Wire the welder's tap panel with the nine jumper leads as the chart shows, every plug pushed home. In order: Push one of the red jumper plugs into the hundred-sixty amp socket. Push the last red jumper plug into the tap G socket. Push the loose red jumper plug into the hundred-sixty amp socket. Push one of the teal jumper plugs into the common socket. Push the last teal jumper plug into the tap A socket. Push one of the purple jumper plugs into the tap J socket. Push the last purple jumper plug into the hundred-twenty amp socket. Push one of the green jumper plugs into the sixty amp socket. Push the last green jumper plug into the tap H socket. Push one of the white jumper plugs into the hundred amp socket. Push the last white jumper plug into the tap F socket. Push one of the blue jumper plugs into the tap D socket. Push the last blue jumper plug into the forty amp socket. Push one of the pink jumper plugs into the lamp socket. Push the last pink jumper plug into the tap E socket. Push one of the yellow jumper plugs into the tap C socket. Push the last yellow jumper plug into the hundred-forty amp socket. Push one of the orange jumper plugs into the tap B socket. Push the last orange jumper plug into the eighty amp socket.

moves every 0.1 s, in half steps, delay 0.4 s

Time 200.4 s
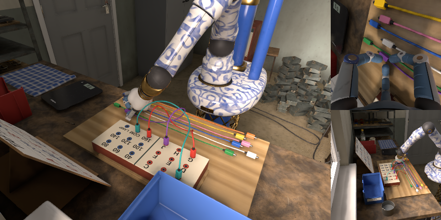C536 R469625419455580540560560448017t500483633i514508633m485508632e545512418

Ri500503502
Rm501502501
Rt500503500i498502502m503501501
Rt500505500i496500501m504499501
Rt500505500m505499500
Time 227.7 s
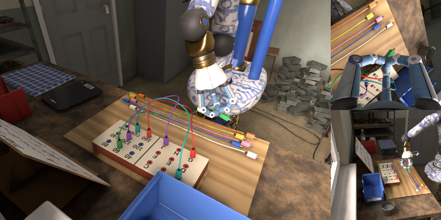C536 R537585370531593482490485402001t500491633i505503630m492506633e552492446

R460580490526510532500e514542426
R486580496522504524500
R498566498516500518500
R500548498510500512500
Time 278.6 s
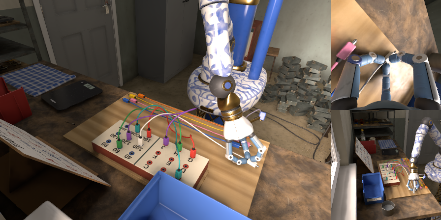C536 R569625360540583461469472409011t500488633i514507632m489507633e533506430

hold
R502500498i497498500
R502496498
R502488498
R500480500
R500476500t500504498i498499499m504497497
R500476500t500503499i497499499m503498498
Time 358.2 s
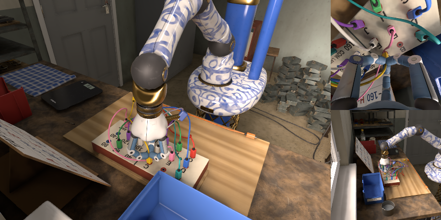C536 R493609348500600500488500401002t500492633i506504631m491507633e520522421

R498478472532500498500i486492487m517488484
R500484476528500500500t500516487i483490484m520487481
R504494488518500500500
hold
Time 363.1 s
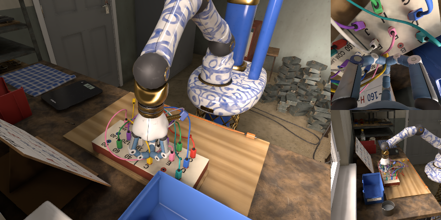C536 R494610349499600500488500401002t500492633i506504631m491507634e521521421

R502490500t500492501i509506503m494503500
R500484500t500497500i504503501m497502500
R502468498
R510450494t500501500i499500500m501500500
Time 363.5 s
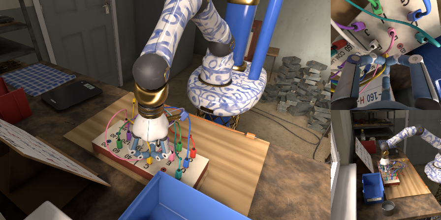C536 R494609349500600501489501401011t500486633i511506631m488507632e521521421

R526432484
R532422492504498500500
R512422534512496500500
R486426578520494498500
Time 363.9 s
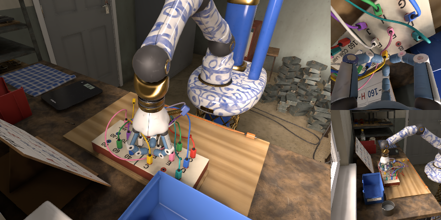C536 R495602348500600500489500401019t500483633i515509633m485509632e522519422

R468440602524494498500
R464456610526494498500
R462472616526494498500
R460486622526494500500
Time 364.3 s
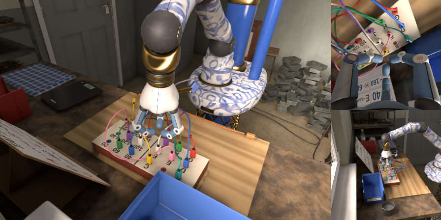C536 R498585355500600508491508401017t500483633i514509633m486508632e526513426

R460498624528494500500
R460510622528494498500e490484538
R460526616528494498500
R462542614526494498500
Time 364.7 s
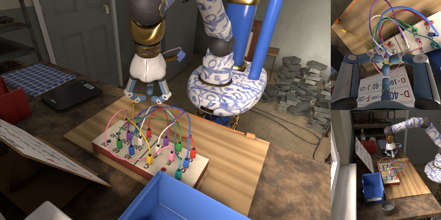C536 R488578384499596527497527404017t500483633i514509633m486508632e526505436

R466556608524494500500
R466568606524494500500
R466576600522494500500
R470580590520494500500
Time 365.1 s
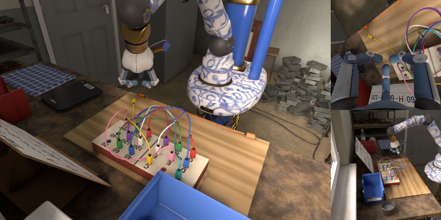C536 R480585409498589545501545411017t500483633i514509633m486508632e525502444

R478578570516496500500
R486574546510498500500
R492560524506498500500
R498542510
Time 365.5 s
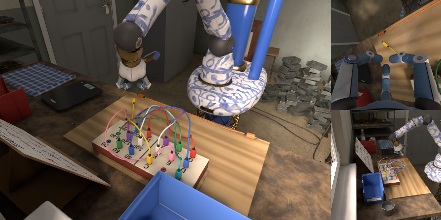C536 R473599427496582557505557418017t500483633i514509633m486508632e520504446

R500524504
R500512502
hold
hold
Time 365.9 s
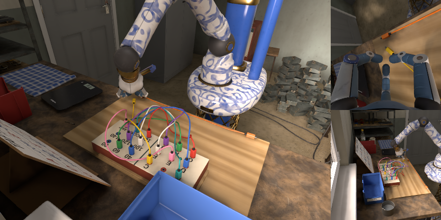C536 R471612434496579561506561421017t500483633i514509633m486508632e515509443

hold
R498522510
R496544518
R496546516
R498536510
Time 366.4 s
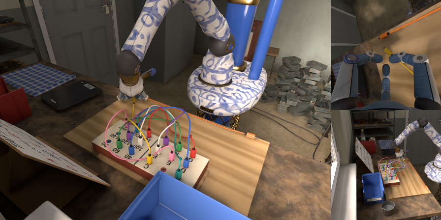C536 R471614434495579561506561421017t500483633i514509633m486508632e514510443

R500524506
R500518502
R500512500
R500508500
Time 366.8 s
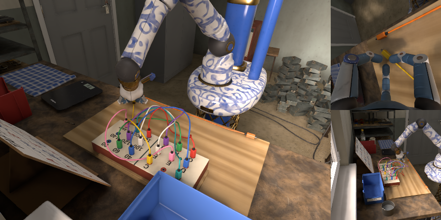C536 R471622437496579561506561421017t500483633i514509633m486508632e511513441

R500506500
hold
hold
Rt500503500i498500501m502500501
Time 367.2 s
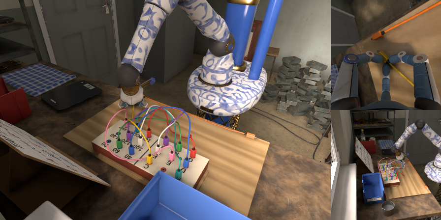C536 R471625437495579561506561421017t500483633i514508632m486508632e510515440

Rt500505500i496499501m504499501
Rt500505500
Rt500505500i495498500m505498500
Rt500499500i494498500m505498500
Rt500499500i495498499m505498499
Rt500502498i497499497m503499497
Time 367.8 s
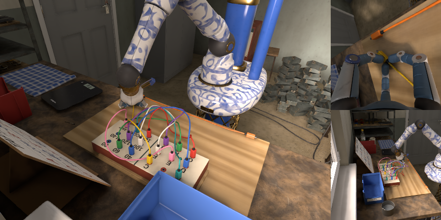C536 R471625437496580560506560421011t500487633i513506633m488506633e510515440

Rt500505497i495499495m505498495
Rm505499496
Rt500503499
Ri495498497m505498497
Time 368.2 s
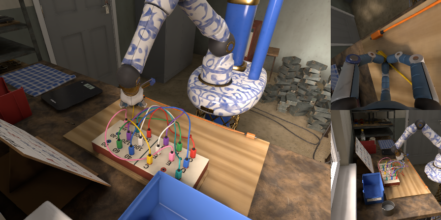C536 R471625437495579561506561421007t500489631i510505632m490505632e510515440

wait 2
R500494502
R500482502
R500464498498498500500i495498497e510480518
R502448492498494498500t500502499i494498497m506498497
R502430482494486494500t500503499i493497496m506497496
R500416470488478492500t500504498m507497495
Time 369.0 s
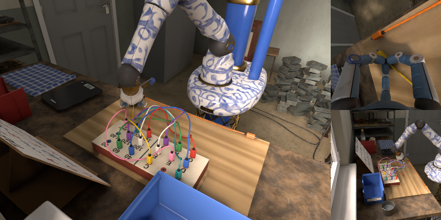C536 R470624438495579561506561421005t500490631i510504632m491504632e511514441

R500404460486472490500i492497495m508497495
R502400454484468488500t500503498i491497494m509497494
R502406442482462486500i490496494m510496494
R500412434480460486500t500504498i490496493m510496493
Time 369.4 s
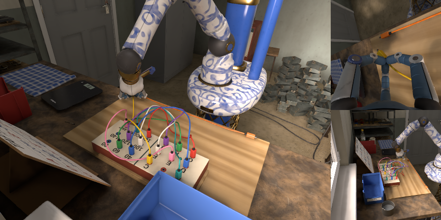C536 R471609433492583555516556419002t500492630i509503632m491503632e517506447

R498428420478458486500
R498446408478456484500m511496493
R498468398478456484500i489496493
R498484390476456484500t500504498
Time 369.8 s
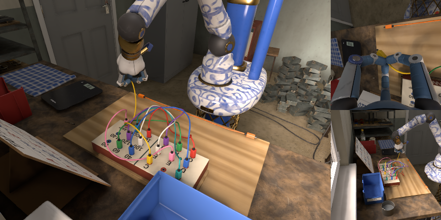C536 R471588420487590540544542420002t500492630i509503632m491503632e526498453

R500498388476456484500
R498514394476458484500
R496548412474466478500e442546482
R496578438474478472500e432554492
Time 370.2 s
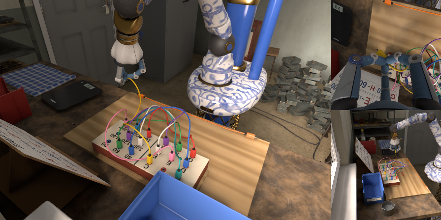C536 R471580398488597520572523435002t500492630i509503632m491503633e523500451

R496588468478490472500
R498584490484496478500
R498566502490500484500
R498546504492502488500
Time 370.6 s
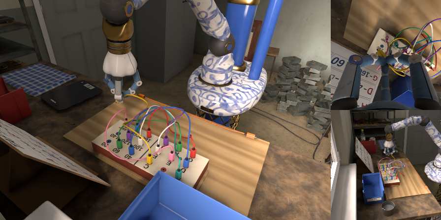C536 R471589379502600501588499453001t500493630i509503633m491503633e512510446

R500528502
R500512500498500496500
R500504500
hold
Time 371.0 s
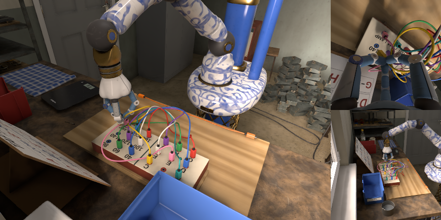C536 R471603377515599493588483455001t500493630i509503633m491503633e504517447

hold
hold
hold
R502508500504500510500
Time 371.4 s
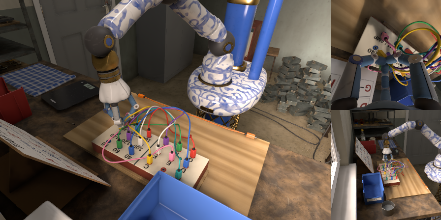C536 R471604377517598492588481456001t500493630i509503633m491503633e503518448

R502514498510500520500
R502516494
R500516492502500506500
R496514492
R498510492
